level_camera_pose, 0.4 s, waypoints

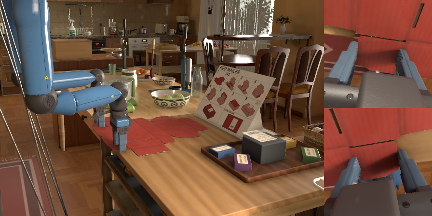R -165 516 1310, 0 100 5, 42 4 -91, 62. L -295 517 1595, 3 100 -3, 42 -4 -91, 63. Base. Camera 1310, 0 27 96, 100 -1 0
R459629578500600505542504409062 L426629649503600497542496409063 B500500500

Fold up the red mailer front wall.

R462630568500600506542505409060 L430630637504600496542495409060
